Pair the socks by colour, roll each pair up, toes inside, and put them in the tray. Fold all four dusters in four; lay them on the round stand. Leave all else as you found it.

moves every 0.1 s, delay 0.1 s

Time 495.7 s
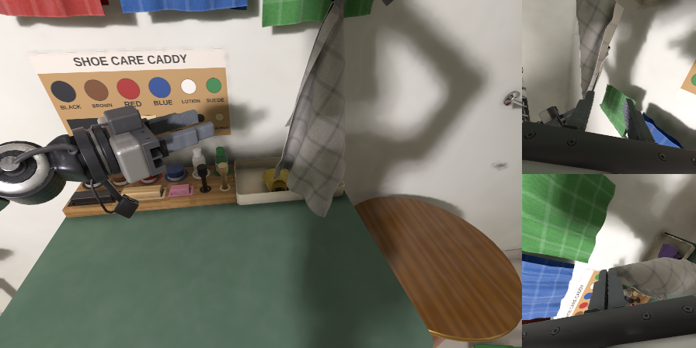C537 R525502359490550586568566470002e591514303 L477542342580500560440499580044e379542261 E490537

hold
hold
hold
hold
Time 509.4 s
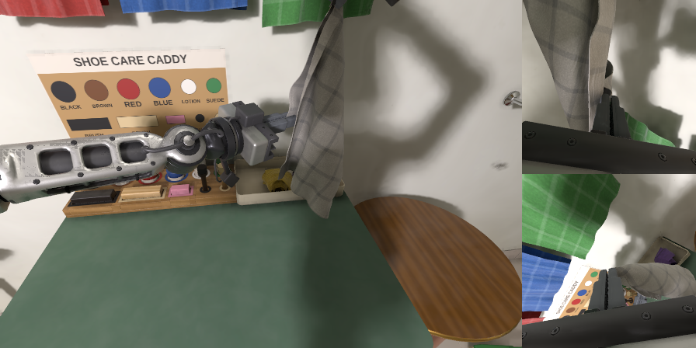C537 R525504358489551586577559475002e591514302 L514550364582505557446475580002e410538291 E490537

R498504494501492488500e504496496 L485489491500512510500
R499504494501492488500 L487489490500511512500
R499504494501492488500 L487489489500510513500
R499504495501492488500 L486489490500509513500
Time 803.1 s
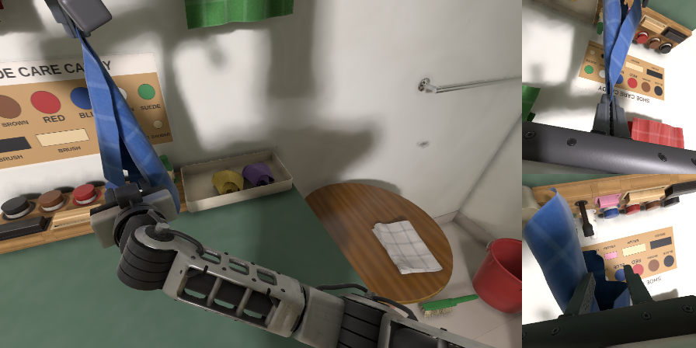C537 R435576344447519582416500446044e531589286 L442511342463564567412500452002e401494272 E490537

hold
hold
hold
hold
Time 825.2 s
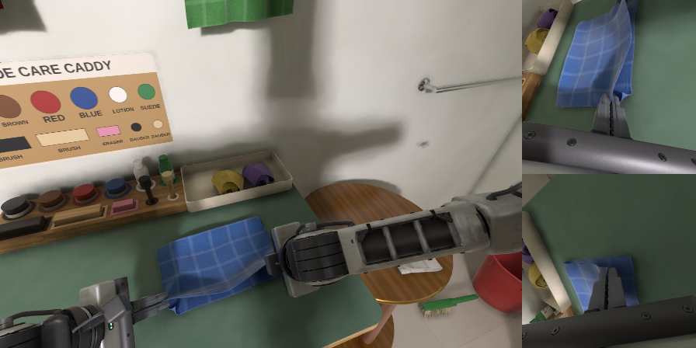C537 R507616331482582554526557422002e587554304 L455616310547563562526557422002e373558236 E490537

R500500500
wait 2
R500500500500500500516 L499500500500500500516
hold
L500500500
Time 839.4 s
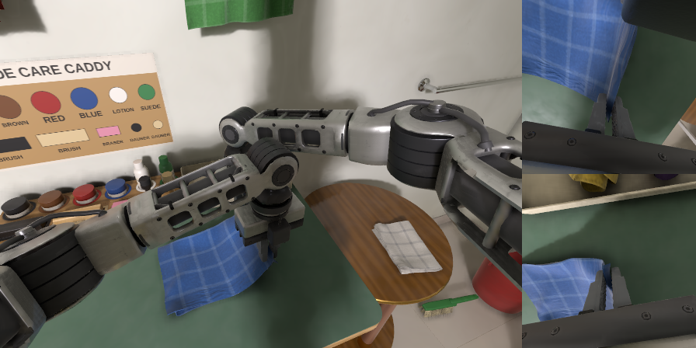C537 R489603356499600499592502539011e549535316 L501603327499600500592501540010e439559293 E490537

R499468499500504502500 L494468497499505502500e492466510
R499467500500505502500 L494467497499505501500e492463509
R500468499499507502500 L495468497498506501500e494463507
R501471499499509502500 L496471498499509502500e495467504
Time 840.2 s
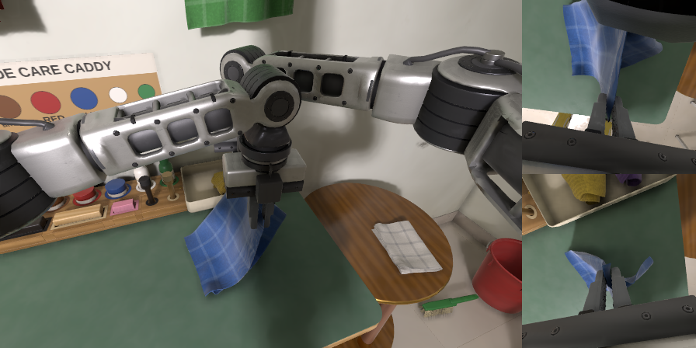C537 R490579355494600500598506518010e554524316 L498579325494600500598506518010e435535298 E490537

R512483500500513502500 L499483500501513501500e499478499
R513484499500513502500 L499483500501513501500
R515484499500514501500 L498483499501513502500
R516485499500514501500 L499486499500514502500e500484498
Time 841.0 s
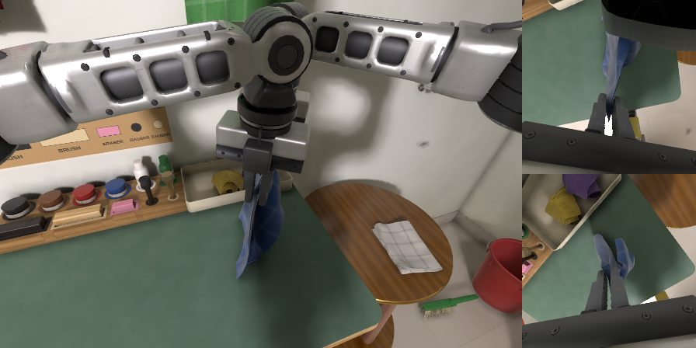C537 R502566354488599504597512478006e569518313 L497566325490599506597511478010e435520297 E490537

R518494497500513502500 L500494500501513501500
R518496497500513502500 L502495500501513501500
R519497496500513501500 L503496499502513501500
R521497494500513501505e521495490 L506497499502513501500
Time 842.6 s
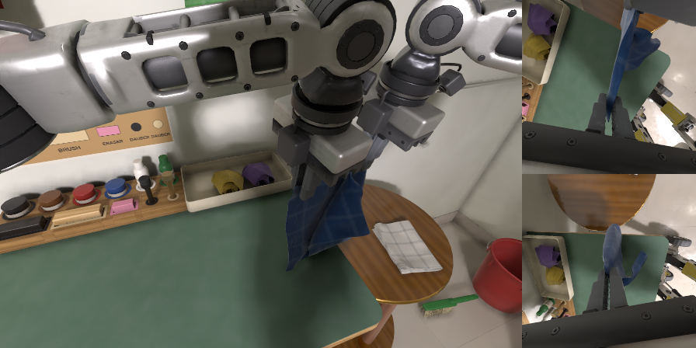C537 R541560338490598518550521416005e607518290 L514560322497598522551520417010e446517296 E490537

R515504487500512500500 L509503499501512501500
R511504489500510500500 L507504498501509500500
R507503492500507500500 L504503499501506500500
R503501496 L502501500501503500497
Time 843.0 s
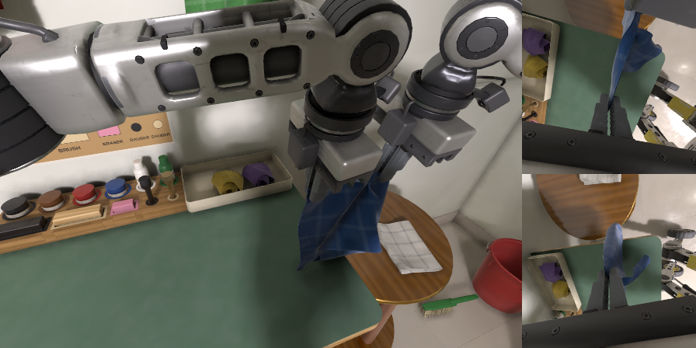C537 R548562332493598521534522409005e612520284 L518561322500597523536521409006e447517296 E490537

R501500499500501500500 L501500500500501500500
L500500500
hold
R500500500 L500500500
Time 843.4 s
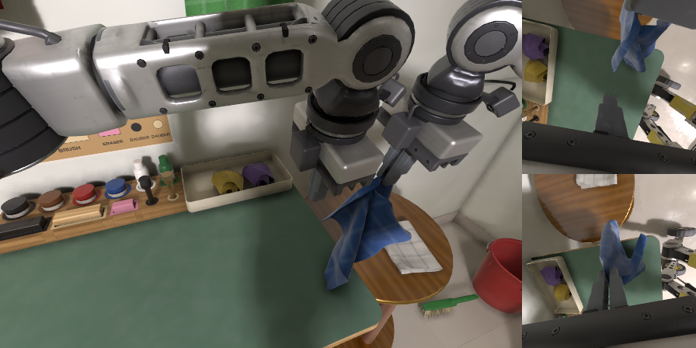C537 R549562331493598521532522408005e613521283 L519562322501597524533522408000e448517296 E490537

hold
hold
hold
hold
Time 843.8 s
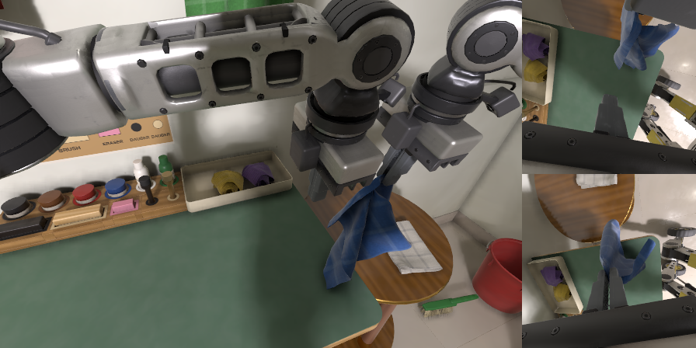C537 R549562331493598521532522408005e613521283 L519562322501597524533522408000e448517296 E490537

hold
hold
hold
hold
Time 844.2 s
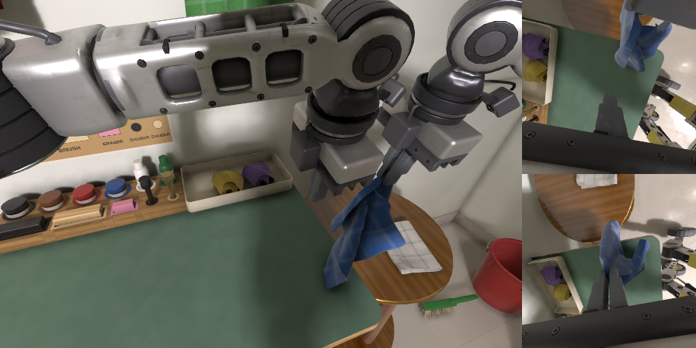C537 R549562331493598521532522408005e613521283 L519562322501597524533522408000e448517296 E490537

hold
hold
hold
hold
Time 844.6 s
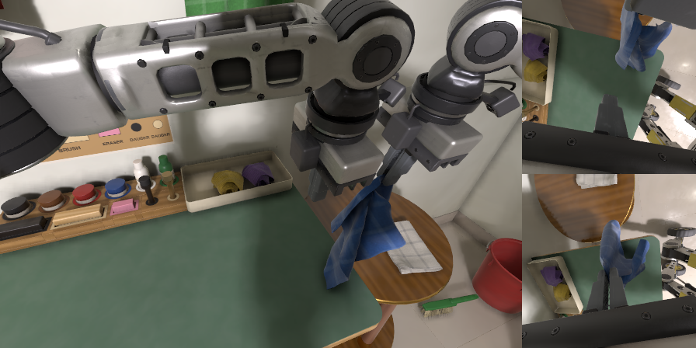C537 R549562331493598521532522408005e613521283 L519562322501597524533522408000e448517296 E490537

hold
hold
hold
hold
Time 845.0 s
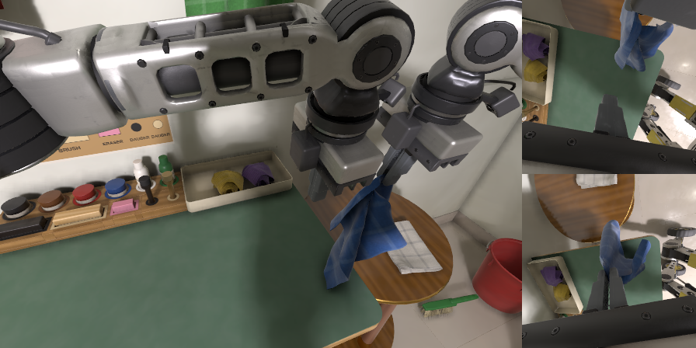C537 R549562331493598521532522408005e613521283 L519562322501597524533522408000e448517296 E490537

hold
hold
hold
hold
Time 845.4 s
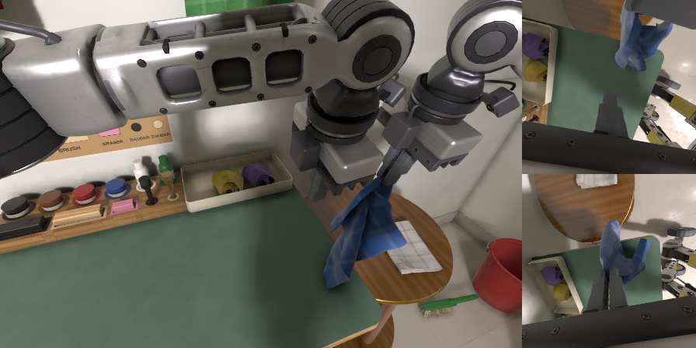C537 R549562331493598521532522408005e613521283 L519562322501597524533522408000e448517296 E490537

hold
hold
hold
hold
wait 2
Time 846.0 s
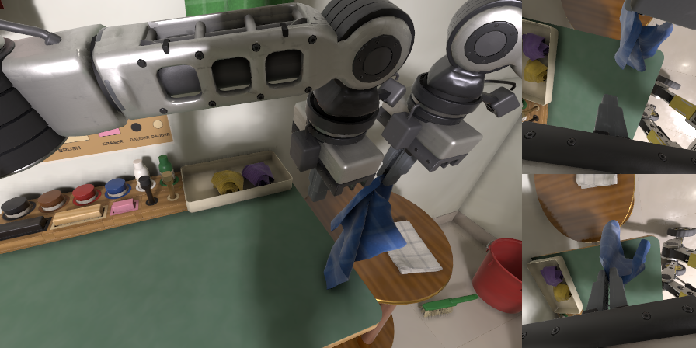C537 R549562331493598521532522408005e613521283 L519562322501597524533522408000e448517296 E490537

hold
R500498500500500500504 L498500499501502502536
R499495501 L495500499503504505500
R499493502 L492499498505505507500
R498491503 L490499498505507509500
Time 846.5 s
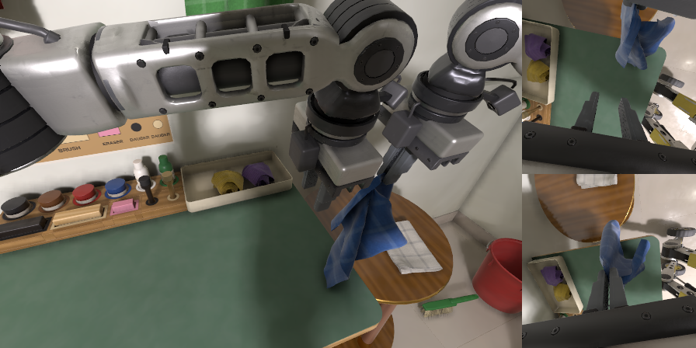C537 R548561332493598521532522408004e613520283 L518562321498597526530525408036e448516296 E490537

R498490503501500500500 L489500498506508511500
R498489503 L489499498507508511500
R498490503501501501500 L489499498507508511500
R498490503 L489499499506508511500
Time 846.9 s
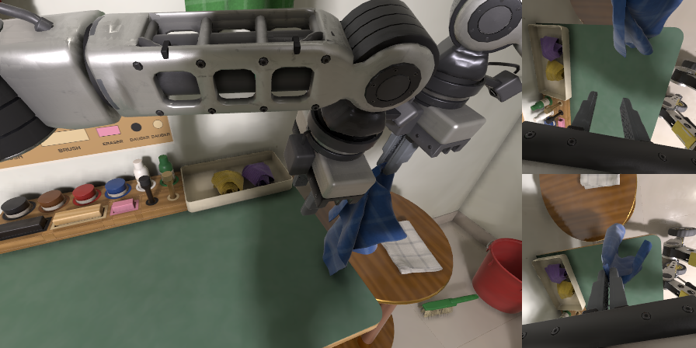C537 R548557333493597522532523408004e612519284 L513561321488593535515537408036e448513295 E490537

R498490504 L489499499506508511500
R497490504501500500500 L489498499506508511500
R497490503 L489498499507508511500
R498490503 L490498499507508511500
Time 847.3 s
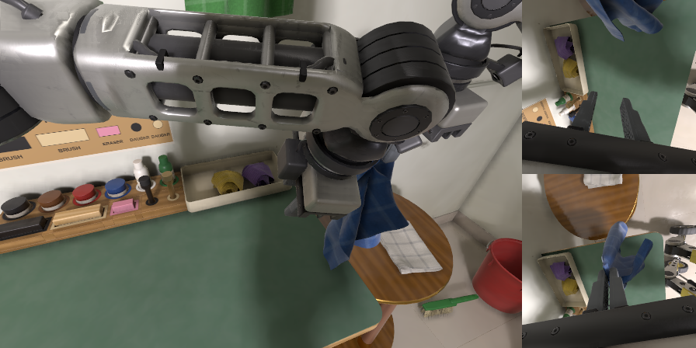C537 R547553334493597523531524408004e610517286 L509561320478586546497547412036e449509294 E490537

R498490504 L490498499507509511500e503483493
R497490505501500501500 L490498500506508512500e504478491
R497491504 L490498500506508511500e505483492
R497491504501500500500 L491498500506508511500
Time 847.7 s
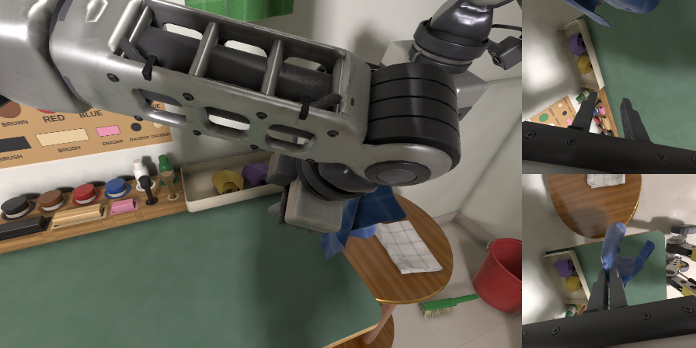C537 R546548336492597524531525408004e609516287 L504560320471576558477554419036e450503292 E490537

R497491504501500500500 L491498500507508511500
R497491505 L492497500507508511500
R497491505 L492498501507508511500
R497491505501500500500 L492498501506508511500
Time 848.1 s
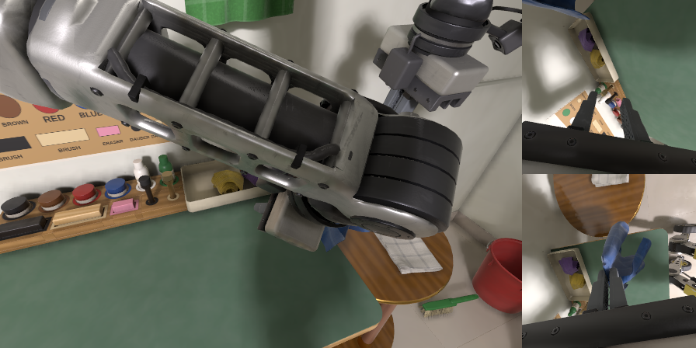C537 R544544338492597525531526409004e607514288 L500559320467564569459556428036e451499289 E490537

R497492504 L493497501506508511500
R497492504 L493497501507508511500
R496492505 L493497501507509511500
R496492505501500501500 L493497501506509511500
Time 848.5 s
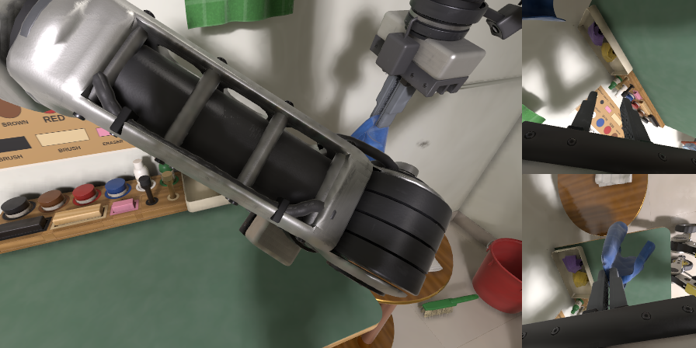C537 R543540340492596525531527409004e605512290 L497558321467551579441554440036e452496288 E490537

R496492505 L494497501506508511500
R495492505e495492502 L495497502507508511500
R494492505501500500500 L494497502507508511500
R494492504 L493496502506508511500
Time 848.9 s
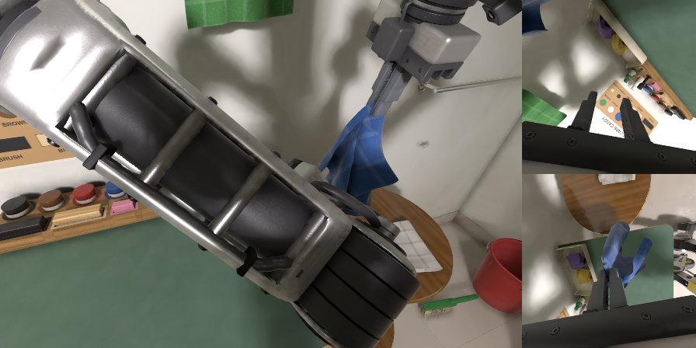C537 R541537342491596526531528409004e603510291 L494557321470537588426549454036e454493286 E490537

R494493504 L494496502506508511500
R494493504501501501500 L494496502507508511500
R493493504 L494496502507508511500
R493493504501500500500 L495496502506507510500e502498497
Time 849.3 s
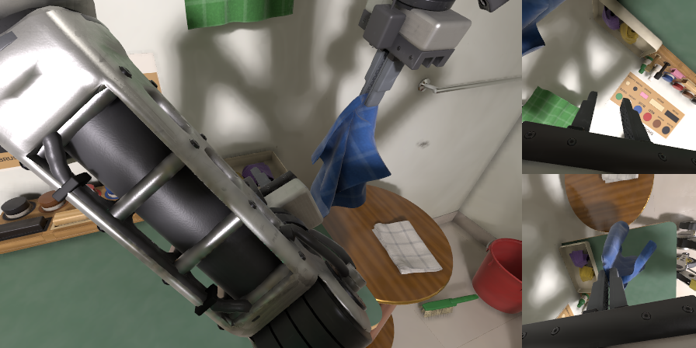C537 R539534344491596527531529409004e600508293 L491555322477523594413539469036e456490283 E490537

R495495503 L497498501504505506500
hold
L500500500500500501500
hold
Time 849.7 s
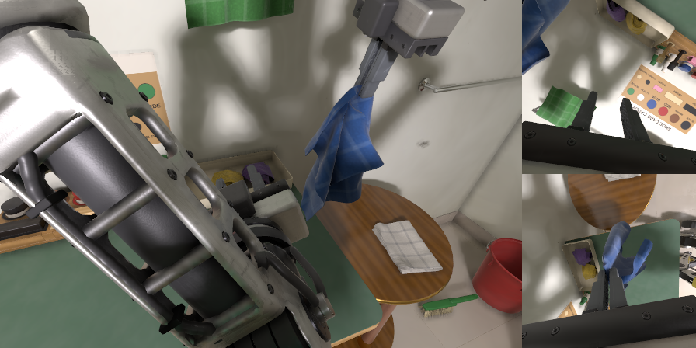C537 R537532345491596528531529409004e598506294 L490554323482515597408532478036e457489283 E490537

hold
hold
hold
hold
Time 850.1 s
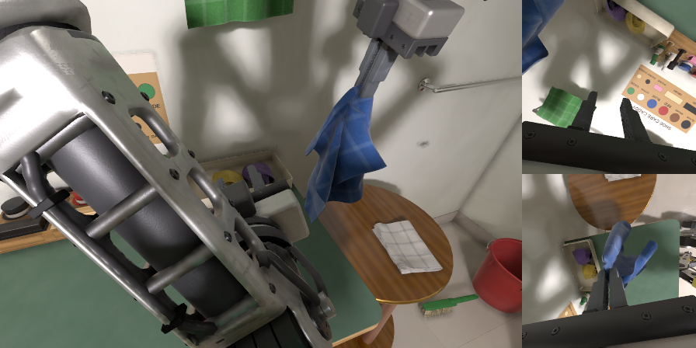C537 R537532345491596528531529410004e598506294 L490554323482515597408531478036e457489283 E490537

R497497502 L497498501503503504500
R493494503 L495496502506507509500
R491493504501500501500 L494496503507508511500
R491493504 L495496503506508511500
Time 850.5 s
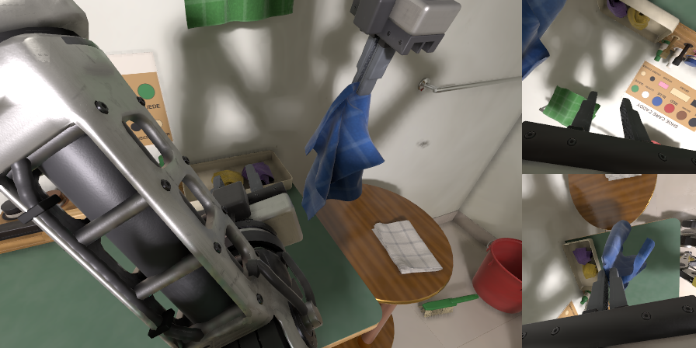C537 R535530346491596528531529409004e597506295 L489553323486510598405526484036e458488282 E490537

R491493504 L495495503506509511500e499498499
R490493504501500500500 L495495503507509511500e494502504
R489493504 L494496503507508511500e492504505
R490493504 L495496503507508511500e491503504
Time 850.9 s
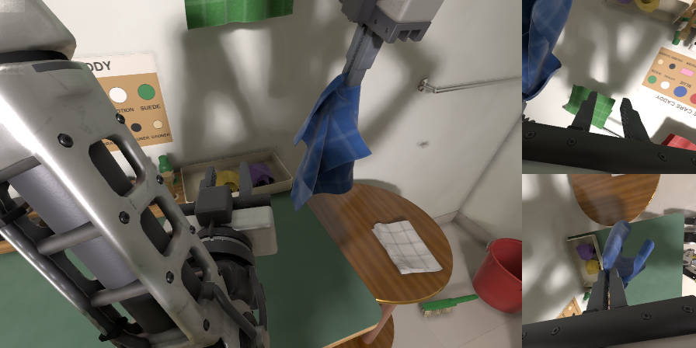C537 R531528348490595529531531410004e593504297 L487551325498498600401511498036e458488281 E490537

R490493504 L496496503506508511500e490502503
R489493504501500501500 L495495503506508511500e490501503
R489494504 L495495503507508511500e490500502
R489494504 L496495503507508511500e490500502
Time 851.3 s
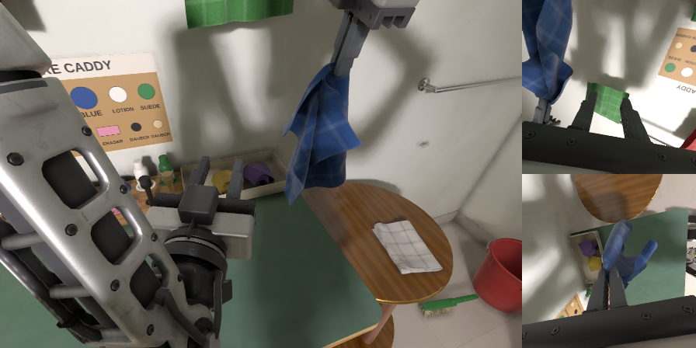C537 R527525349490595530531531410004e589502299 L485549326511489599401494511036e453488283 E490537

R488494504501500500500 L496496504507508511500e483502504
R488493504 L496496504506509511500e457510509
R488494504501501500500 L496496504506509511500e438518510
R487495505 L495496504507508511500e436521505
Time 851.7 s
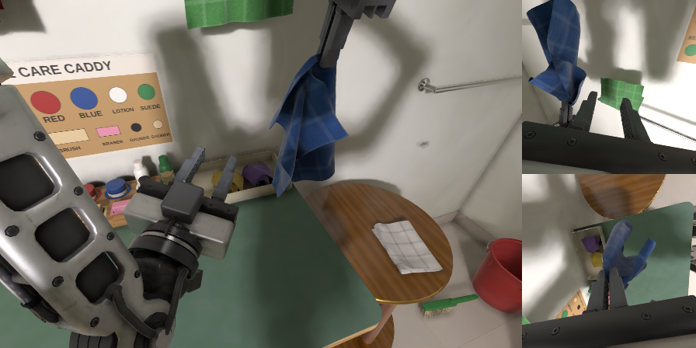C537 R521522351489595531531532410004e584499301 L483547327526483595405476522036e443490285 E490537

R487495505501500500500 L496495504507508511500e442519498
R488495504501500501500 L497495504507509511500e449516492
R488494504501500501500 L497495504507509511500e457513489
R489495504 L497496504506508510500e464510487
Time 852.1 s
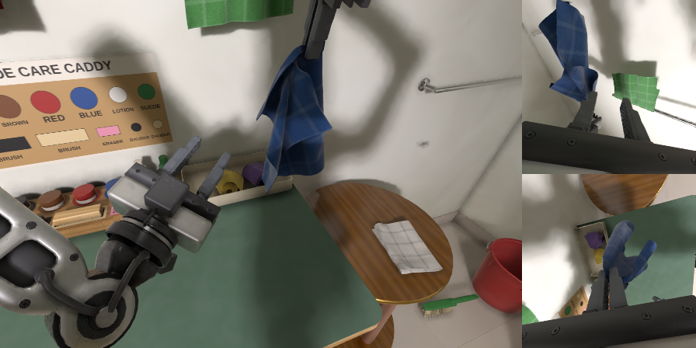C537 R516520353489594532530533411004e578498302 L481545329540479589414458529036e418498285 E490537

R491496503 L498497503505506508500e474507489
R493498502 L499498502504505505500e483505492
L500499501502503503500
hold
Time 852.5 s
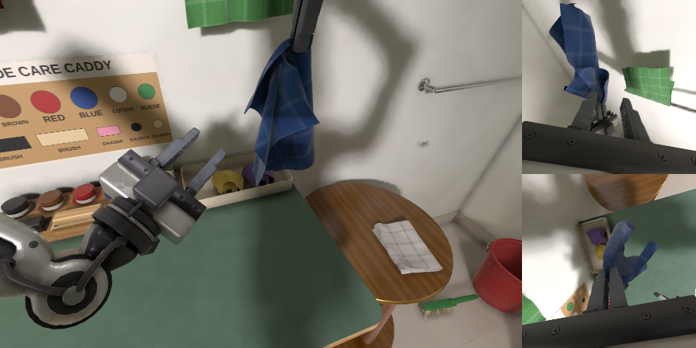C537 R512518355489594532530534411004e574496303 L480544331552477582423445533036e405501280 E490537

R500500500
hold
hold
hold
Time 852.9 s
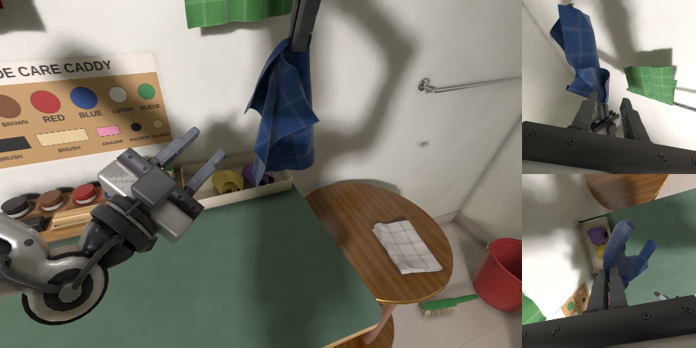C537 R512518355489594532530534411004e574496303 L480544331552477582424445533036e405501280 E490537

hold
hold
hold
hold
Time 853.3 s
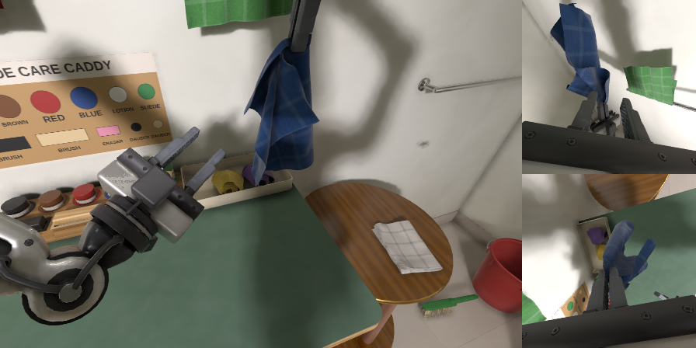C537 R512518355489594532530534411004e574496303 L480544331552477582424445533036e405501280 E490537

hold
hold
hold
hold
